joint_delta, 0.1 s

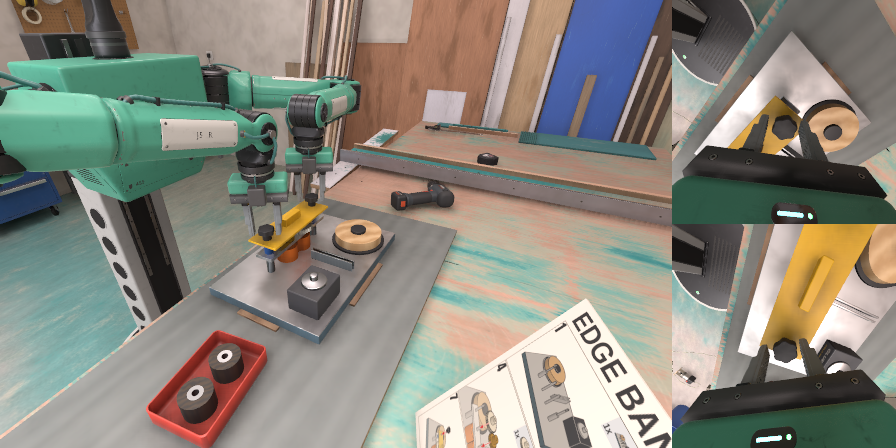R joints 103 24 -104 115 97 -77 146, 471 -35 950, 0 0 -100, 84 54 0, 45. L joints 84 42 -83 122 -93 94 -159, 472 147 950, 0 0 -100, 84 54 0, 45. Torso joints 603. Base. Camera 891 -487 1317, -41 75 -51, 88 48 -1

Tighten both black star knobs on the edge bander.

R490502512498497488199500 L503500498500501498800500 B500500500
